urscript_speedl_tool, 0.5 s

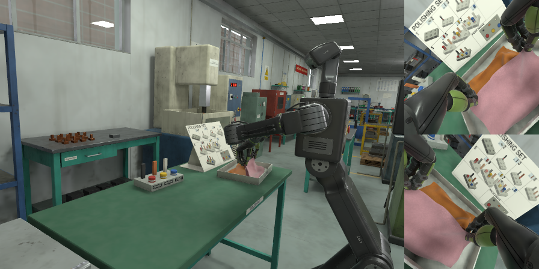R 342 382 1592, 7 100 -5, -94 8 32, 0, tips 15 39 126, 22 54 127, 3 52 127, -12 47 122, -28 49 110. L 259 384 1424, 8 100 -4, 78 -9 -62, 0, tips 16 -40 126, 21 -49 125, 4 -51 127, -13 -47 122, -28 -49 109. Base. Camera 472, 1 16 99, 100 -5 0

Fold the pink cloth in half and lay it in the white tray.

speedl(in_tool([-0.013, 0.088, 0.068, -0.10, 0.00, -0.01]), a=5) # right
rq_move(254) # right
set_thumb([0.000, 0.000, 0.000]) # right
set_index([0.000, 0.000, 0.000]) # right
set_middle([0.000, 0.000, 0.000]) # right
set_ring([0.000, 0.000, 0.000]) # right
set_little([0.000, 0.000, 0.000]) # right
speedl(in_tool([-0.019, -0.087, 0.069, 0.11, -0.04, 0.00]), a=5) # left
rq_move(255) # left
set_thumb([0.000, 0.000, 0.000]) # left
set_index([0.000, 0.000, 0.000]) # left
set_middle([0.000, 0.000, 0.000]) # left
set_ring([0.000, 0.000, 0.000]) # left
set_little([0.000, 0.000, 0.000]) # left
set_base([0.000, 0.000, 0.000])
